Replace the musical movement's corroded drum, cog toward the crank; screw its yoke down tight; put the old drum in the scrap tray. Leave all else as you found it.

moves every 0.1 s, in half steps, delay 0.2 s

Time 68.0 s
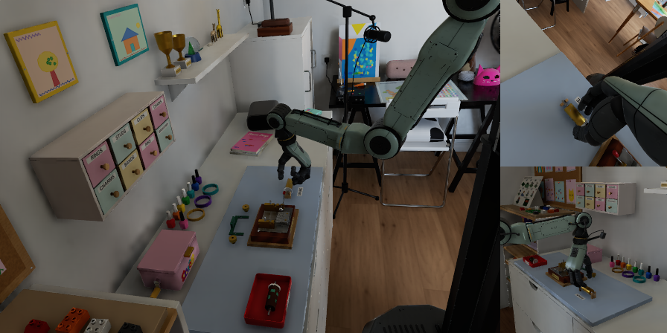C531 R518686537458591506591542496035t519529648i531583650m508583649r487548580e585626483

hold
R499498499500500500500
hold
R499502501
R499514501
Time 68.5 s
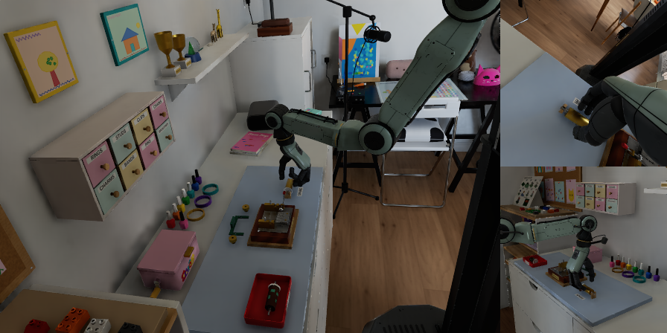C531 R519688539461591510589540478035t519529648i531583650m508583649r487548580e583624486

R499526501
R499528501
R500526500
R500516500
hold
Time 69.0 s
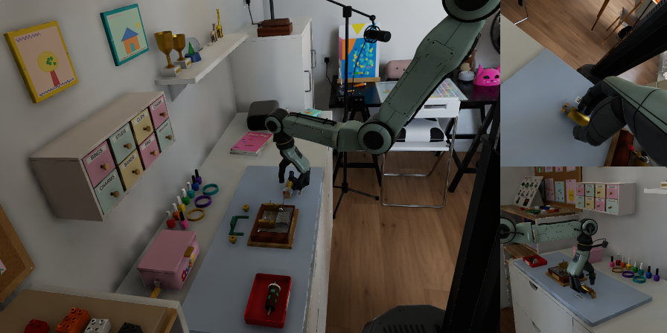C531 R519693539461591510589540478035t519529648i531583650m508583649r487548580e582624486

hold
hold
hold
hold
hold
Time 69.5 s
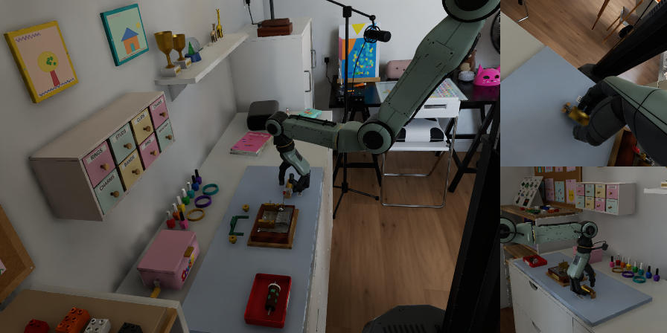C531 R519695539461591510589541478035t519529648i531583650m508583649r487548580e582624486

hold
hold
R501502499500498500500t500503500i500497500m500498500
Rt500504500i500496500m500496500
R501502499i500496500
R501502499t500503500i500495500m500496500
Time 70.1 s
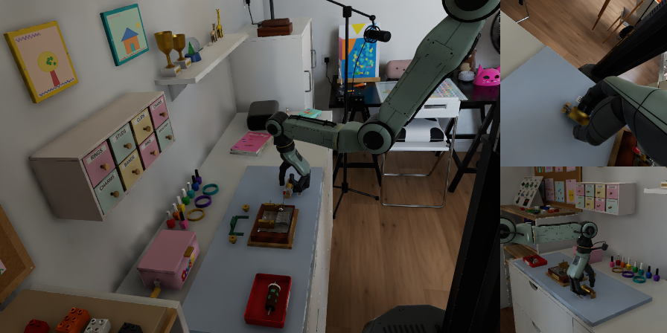C531 R519695539461591510589541479032t519530648i531582650m508582649r487548580e582624486

R500504500t500503500i500495500m500496500
Rt500503500i500495500m500496500
Rt501500500i500499500m500501500
Rt501505499i499497499m500499499r500500499
Rt501511497i499495498m499496498r500500496
Rt501515496i499493498m499494498
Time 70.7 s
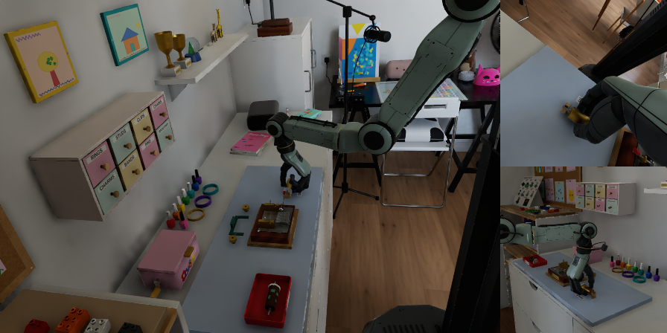C531 R519696539461591510589541479026t519533649i531577650m509577650r487548580e582624486

R500496500r500500496
R501486499i499492498m500494498r500500497
R501470499500496500500r500500497
R500456497501488501500r500500497
R497456492507466501500r500501497
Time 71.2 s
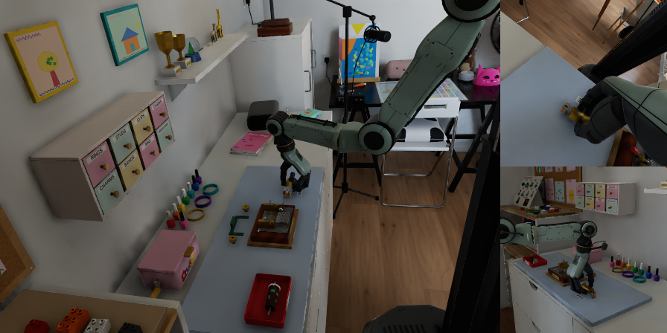C531 R519694539461591510589541479023t519535648i531576650m508577649r487548574e583624486

R495462485511444502500
R494468480511430502500r500501497
R492472479511424502500
R491472478508422500500
R489472474507422495500r500502499
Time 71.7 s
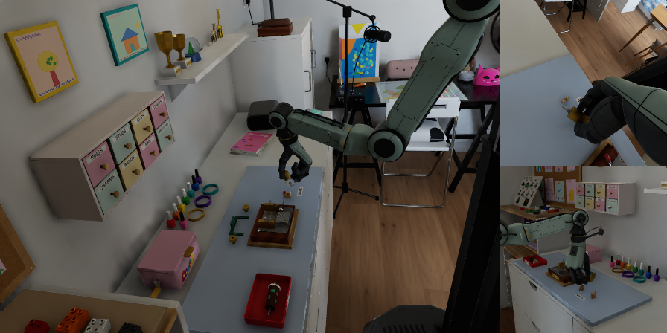C531 R518683535457590497587542525023t519535648i531576650m508577649r487549570e587628480

R487474469507420493500
R484476467508418488500
R484478461508418488500
R481482458508418491500
R480488451508418494500
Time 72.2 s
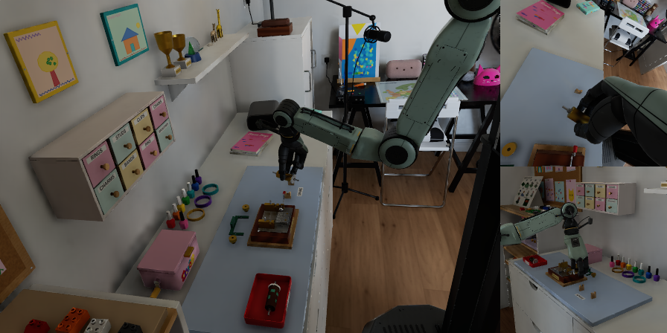C531 R515675526475594476546533583023t519535648i531576650m508577649r487551568e593630474

R476492446507418495500
R472496439506418497500
R470502435506418497500
R472502436506416500500
R472502436506416500500
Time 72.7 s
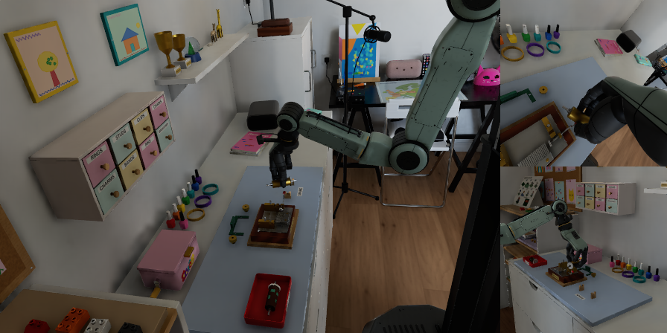C531 R510673512500596473480526594023t519535648i531576650m508577649r487551568e597632468

R473502435504418501500
R473502435504420501500
R475508436504424504500
R478516444502432504500
R487528467500460503500
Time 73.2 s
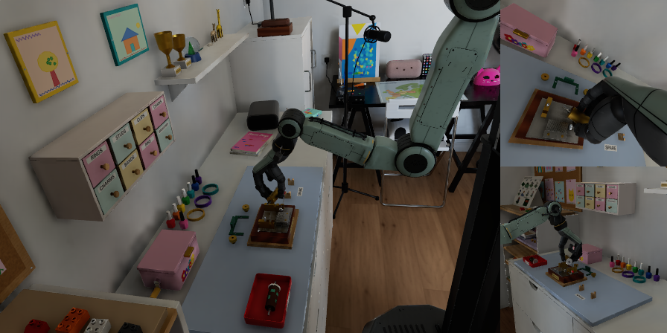C531 R502674493518598490414521547023t519535648i531576650m508577649r487551568e600633465

R495534490
R500524500
hold
R500500500500500500500
hold
